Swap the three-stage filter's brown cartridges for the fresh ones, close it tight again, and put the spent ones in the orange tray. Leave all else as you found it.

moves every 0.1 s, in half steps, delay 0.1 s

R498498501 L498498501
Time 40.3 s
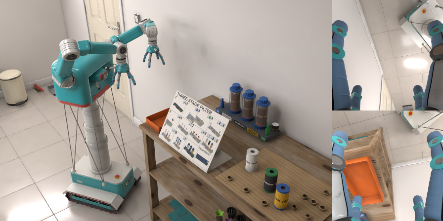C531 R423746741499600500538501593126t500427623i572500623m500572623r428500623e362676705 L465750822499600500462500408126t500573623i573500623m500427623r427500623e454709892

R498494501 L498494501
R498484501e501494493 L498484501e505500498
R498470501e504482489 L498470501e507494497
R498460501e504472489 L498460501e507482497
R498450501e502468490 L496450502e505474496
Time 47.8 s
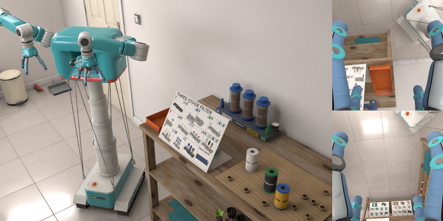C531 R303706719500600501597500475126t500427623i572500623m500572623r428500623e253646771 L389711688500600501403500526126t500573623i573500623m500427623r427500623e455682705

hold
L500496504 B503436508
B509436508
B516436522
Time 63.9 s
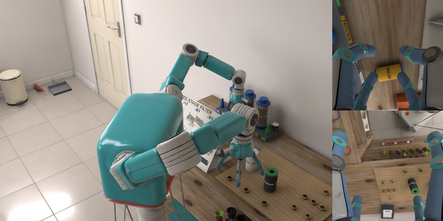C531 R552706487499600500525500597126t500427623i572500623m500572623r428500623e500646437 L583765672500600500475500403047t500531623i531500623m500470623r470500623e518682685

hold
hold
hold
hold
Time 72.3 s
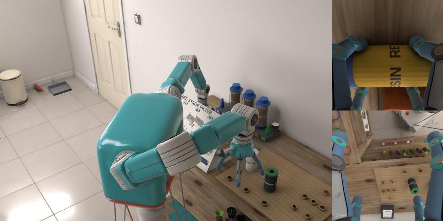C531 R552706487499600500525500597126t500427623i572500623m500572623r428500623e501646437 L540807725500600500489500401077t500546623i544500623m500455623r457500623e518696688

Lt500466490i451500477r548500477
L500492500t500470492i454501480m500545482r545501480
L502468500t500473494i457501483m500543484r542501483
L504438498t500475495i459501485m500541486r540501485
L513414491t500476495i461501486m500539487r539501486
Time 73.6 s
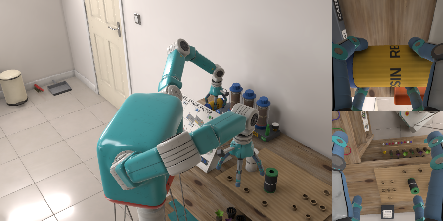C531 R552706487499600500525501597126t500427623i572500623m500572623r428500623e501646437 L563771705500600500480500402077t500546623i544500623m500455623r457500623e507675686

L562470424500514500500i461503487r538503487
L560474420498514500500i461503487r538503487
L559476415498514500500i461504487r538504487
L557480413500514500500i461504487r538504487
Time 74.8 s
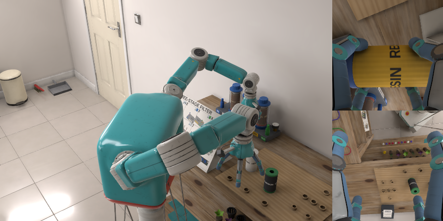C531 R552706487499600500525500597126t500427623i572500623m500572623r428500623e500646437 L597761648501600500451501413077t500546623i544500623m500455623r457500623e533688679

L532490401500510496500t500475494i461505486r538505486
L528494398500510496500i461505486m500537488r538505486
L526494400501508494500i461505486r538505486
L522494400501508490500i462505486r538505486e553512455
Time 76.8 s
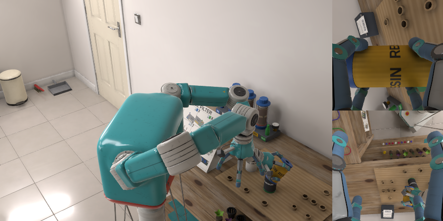C531 R552706487499600500525501597126t500427623i572500623m500572623r428500623e501646437 L610770555582556510469559425077t500546623i543500623m500455623r457500623e572712616

L506532479504502462500i462507486r538507486e499504432
L508536483504500464500t500475494i462507486r538507486e493512425
L507538487504500464500t500474494i461507486r538507486e486520416
L505550488504502464500i461507486m500534490r538507486e478528413
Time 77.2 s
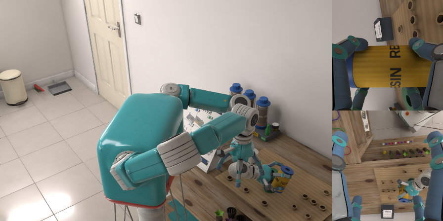C531 R552706487499600500525500597126t500427623i572500623m500572623r428500623e500646437 L613778551594531511487567427077t500546623i544500623m500455623r457500623e570714599

L503560492503502466500t500475494i461508486r538508486e468546414
L500554496502500476500i462508486r538508486e468548435
L498542498501500488500i462508486r538508486e474538457
L496522502500500496500i462508486r538508486e486520479
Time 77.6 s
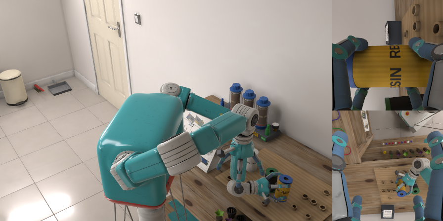C531 R552706487499600500525500597126t500427623i572500623m500572623r428500623e500646437 L614790550599512511499570429078t500546623i544500623m500455623r457500623e564723585

L496504502i462508486m500533491r538508486e496506496
Li462508486r538508486
Li462508486r538508486
L498498500i462508486r538508486
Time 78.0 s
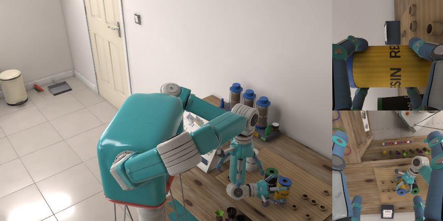C531 R552706487499600500525500597126t500427623i572500623m500572623r428500623e500646437 L613791550599512511500570429078t500546623i543500623m500455623r457500623e563724584

L498506502i462508486r538508486
L496516504i462509486r538509486e491512489
L496518504i462509486m500532491r538509486e489512485
L498516500i462509486r538509486e489512485
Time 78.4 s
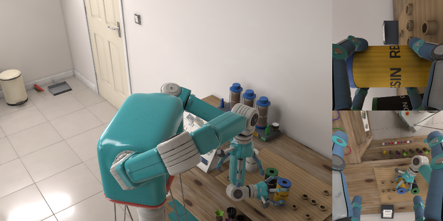C531 R552706487499600500525500597126t500427623i572500623m500572623r428500623e501646437 L613795550599512511500570429078t500546623i543500623m500455623r457500623e562726582

L498512500i462509487m500532492r538509487
L498508502t500481497i469504491m500525495r531504491
L498504502502500500500t500494500i489503499m500509500r511503499
Lt500501500i501500500m500499500r499500500
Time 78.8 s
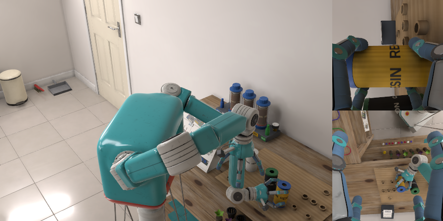C531 R552706487499600500525500597126t500427623i572500623m500572623r428500623e501646437 L613797550599512511500570429079t500546623i544500623m500454623r457500623e561728581

Lt500502500i502500500m500498500r498500500
L498496500498500500500t500503500i503500500m500497500r498500500
Lt500503500i503500500m500497500r497500500
L498496500500500500500t500512500i513500500m500488500r486500500
Lt500512500i516500500m500488500r484500500
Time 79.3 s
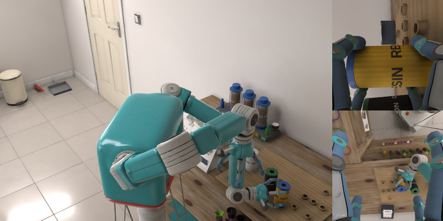C531 R552706487499600500525500597126t500427623i572500623m500572623r428500623e501646437 L613797550599512511500570429088t500551623i548500623m500450623r452500623e561728581

Lt500507500i512500500m500492500r489500500
L498498502i504500500r497500500
Lt500499500i499500500
hold
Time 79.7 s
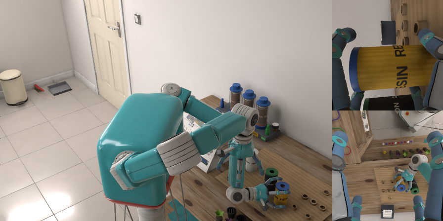C531 R552706487499600500525500597126t500427623i572500623m500572623r428500623e501646437 L613797550599512511500570429106t500560623i561500623m500440623r440500623e561728581

hold
L500476500499500510500
L500456502498500522500
L502452502495500530500
L500458500495498534500i499500500
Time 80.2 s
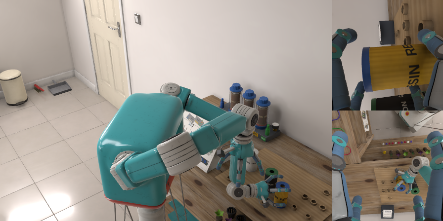C531 R552706487499600500525500597126t500427623i572500623m500572623r428500623e501646437 L613792550597523511492569428106t500560623i560500623m500440623r440500623e566716585

L500462500496498536500t500495501i492500501m500507501r507500501
L502468500496500536500t500499500i498500500m500502500r502500500
L502472500496500536500t500494501i491500501m500509501r509500501
L502474502496500536500t500500499i500500499m500500499r500500499
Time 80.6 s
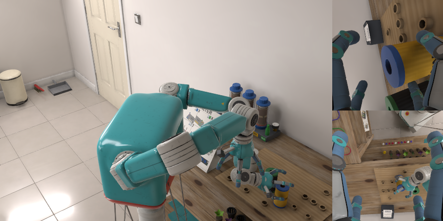C531 R552706487499600500525500597126t500427623i572500623m500572623r428500623e501646437 L613785550587548510474562426100t500557624i556500624m500444624r444500624e570702592

L500474502496500536500t500494500i490500500m500509500r510500500
L500476502494500536500t500500499i501500499m500499499r500500499
L502478500494500536500t500496500i493500500m500507500r507500500
L502480502497500534500t500499500i501500500m500500499r499500500
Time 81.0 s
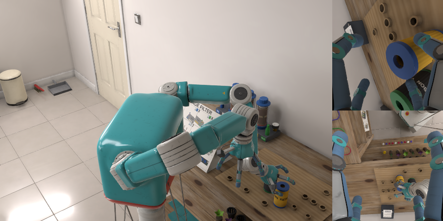C531 R552706487499600500525500597126t500427623i572500623m500572623r428500623e500646437 L613781550571570508459550424091t500553623i551500623m500449624r449500624e571693600

L502482502497500534500t500498500i496500500m500505500r504500500
L500484502496500536500t500492500i488500499m500512499r512500499
L502484502496498536500t500498500i497500500m500503500r503500500
L502486502494498536500t500490499i487500498m500513498r513500498
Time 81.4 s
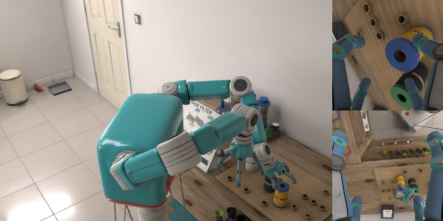C531 R552706487499600500525500597126t500427623i572500623m500572623r428500623e500646437 L613778550550586506447536423078t500548623i543500623m500457623r457500623e572689605

L500490500494500536500t500499500i504500500m500496500r496500500
L500490502496500536500t500499500i502500500m500498500r498500500
L500490502496500536500t500500501m500495501
L500492502496500536500t500497500i499500500m500501500r501500500
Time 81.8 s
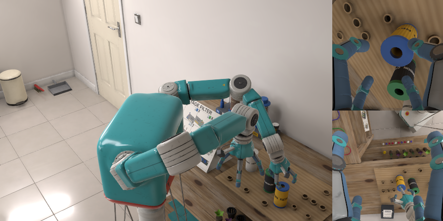C531 R552706487499600500525500597126t500427623i572500623m500572623r428500623e500646437 L613776550525597503441518422075t500545623i543500623m500457623r457500623e572692607

L500494502496500536500t500493499i490500499m500510499r510500499
L500494500495500532500t500498499i498500500m500502500r502500500
L498496500496502520500
hold
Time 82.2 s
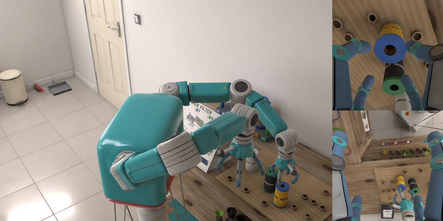C531 R552706487499600500525500597126t500427623i572500623m500572623r428500623e500646437 L614775550501600500438501421066t500541623i539500623m500461623r461500623e572698605

hold
Li501500500
L498500500
L500520498
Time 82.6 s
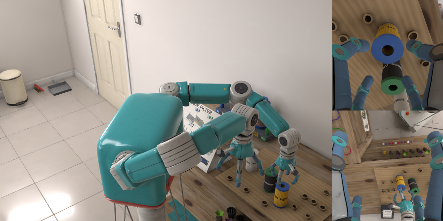C531 R552706487499600500525500597126t500427623i572500623m500572623r428500623e500646437 L613775550500600500438500422069t500542623i541500623m500459623r459500623e572698605

L500542496
L498548498
L498542500t500496500i496500500m500504500r504500500
L500530502t500489500i490500500m500510500r510500500
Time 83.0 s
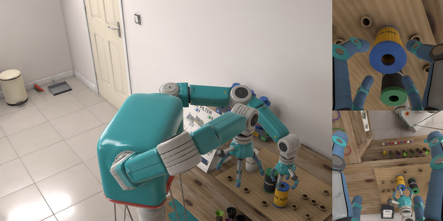C531 R552706487499600500525500597126t500427623i572500623m500572623r428500623e501646437 L613784549500600500438500422069t500542623i541500623m500459623r459500623e572704602

L498518500t500491499i487500498m500514498r514500498
L498506500t500499500i498500500m500502500r502500500
Lt500497500i495500499m500505499r505500499
Lt500482495i476500492m500524491r525500491
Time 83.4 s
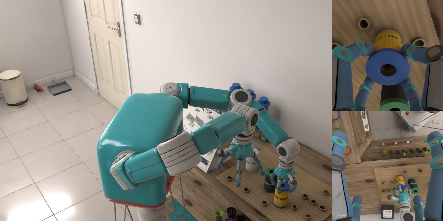C531 R552706487499600500525500597126t500427623i572500623m500572623r428500623e501646437 L614788549500600500438500422056t500535623i534500623m500466623r466500623e572706602

Lt500470487i459500478m500541478r541500478
Lt500466482i455500470m500545470r545500470
Lt500469484i458500474m500542474r543500474
L498496502t500473487i462500479m500538479r539500479
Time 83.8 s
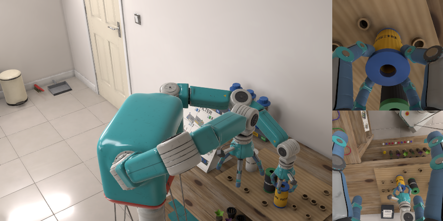C531 R552706487499600500525500597126t500427623i572500623m500572623r428500623e501646437 L613788549500600500438500422050t500532622i532500622m500469622r468500622e572706602

L498486502t500474489i464500481m500536481r537500481
L500470502t500475489i465500482r536500482
L500440502t500476489m500535482r535500482
L497414506t500476490i466500483
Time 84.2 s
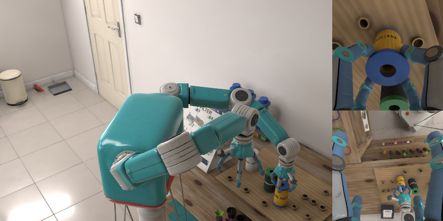C531 R552706487499600500525500597126t500427623i572500623m500572623r428500623e501646437 L614784550500600500438500422050t500532622i532500622m500468622r468500622e572702604

L496398516e501432528
L495394530e498428538
L493398548m500534483r534500483
L490408563
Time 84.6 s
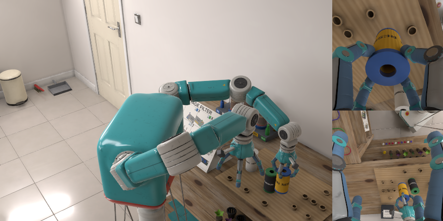C531 R552706487499600500525500597126t500427623i572500623m500572623r428500623e500646437 L613763554500600500437500422050t500532622i532500622m500468622r468500622e572687613

L488426581
L489444595t500477490
L488466605
L485484607
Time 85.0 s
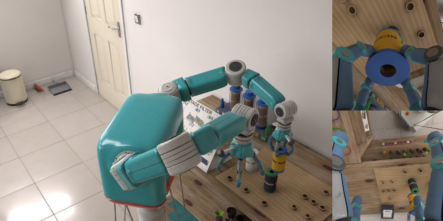C531 R552706487499600500525500597126t500427623i572500623m500572623r428500623e500646437 L611749573501600500437500422050t500532622i532500622m500468622r468500622e567679632

L481494611
L481496611e462490583
L479498610e456490578
L477500608500498502500
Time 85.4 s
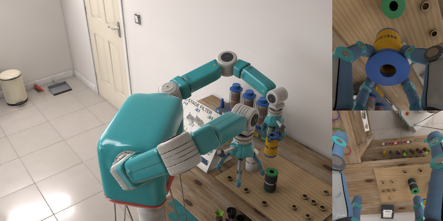C531 R552706487499600500525500597126t500427623i572500623m500572623r428500623e501646437 L608748597501600500438500422050t500532622i532500622m500468622r468500622e558677651

L473502608
L473502608
L469506607
L467508605
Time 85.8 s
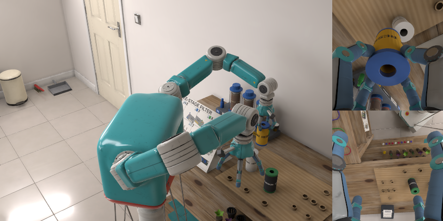C531 R552706487499600500525500597126t500427623i572500623m500572623r428500623e501646437 L603750621500600499438499421050t500532622i532500622m500468622r468500622e546678667

L465508605
L463510605
L461514605
L460518603502500500500
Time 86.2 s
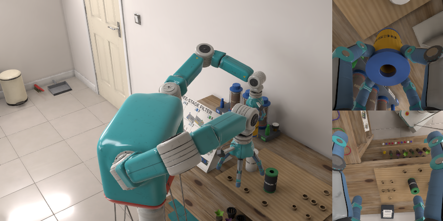C531 R552706487499600500525500597126t500427623i572500623m500572623r428500623e501646437 L595753644500600499438499421050t500532622i532500622m500468622r468500622e532679678

L456522600
L456524598
L456528596
L455534594
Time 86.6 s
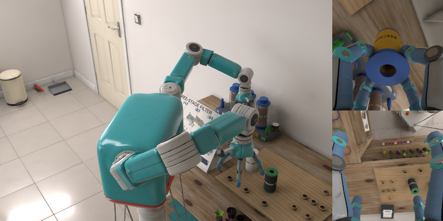C531 R552706487499600500525500597126t500427623i572500623m500572623r428500623e500646437 L586759666500600500438500421050t500532622i532500622m500468622r468500622e519680684

L455540592
L457548586
L462560579
L465572567
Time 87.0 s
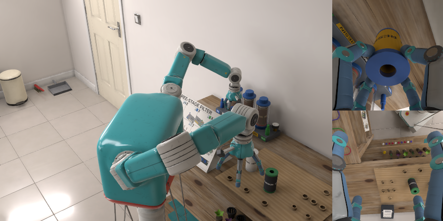C531 R552706487499600500525500597126t500427623i572500623m500572623r428500623e500646437 L577769685500600500438500421050t500532622i532500622m500468622r468500622e514681686

L475580548500502500500
L487578527
L495560512e537518492
L498538504t500481493i473499489m500527489r527499489e533512491
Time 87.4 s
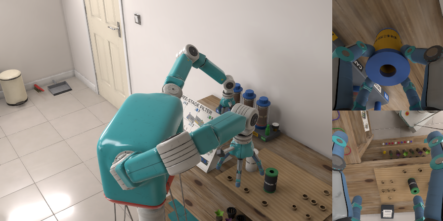C531 R552706487499600500525500597126t500427623i572500623m500572623r428500623e500646437 L573787694500600499438500422050t500532622i532500622m500468622r468500622e521685685

L500516500t500494499i490500498m500510498r510500498e517506496
L496504498500498500500t500501500i501500500m500499500r499500500
Lt500502500i502500500m500498500r498500500
Lt500503500i503500500m500498500r497500500
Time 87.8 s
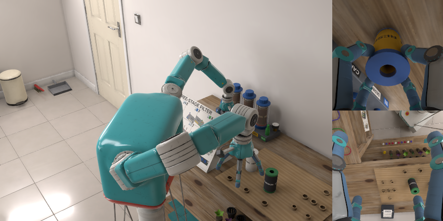C531 R552706487500600500525500597126t500427623i572500623m500572623r428500623e501646437 L573790694501600500439500421054t500534623i534500623m500466623r466500623e523685684

Lt500504500i503500500m500497500r497500500
Lt500506500i506500500m500494500r494500500
Lt500504500r495500500
hold
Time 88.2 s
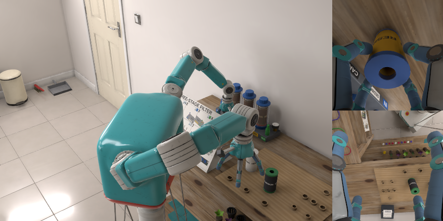C531 R552706487499600500525500597126t500427623i572500623m500572623r428500623e501646437 L573791694500600500439500421063t500539623i538500623m500462623r462500623e523686684

L500492500t500502500i503500500m500497500r497500500
L500482500t500502501i502500501
L498470500
L498460502
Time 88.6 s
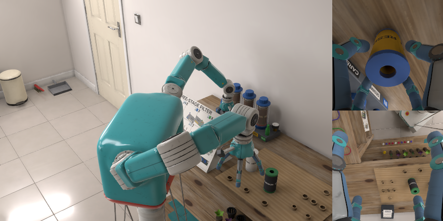C531 R552706487499600500525500597126t500427623i572500623m500572623r428500623e501646437 L573788694500600500439500421069t500541623i542500623m500459623r459500623e521684685

L507460487
L520468460
L535478433
L542484418
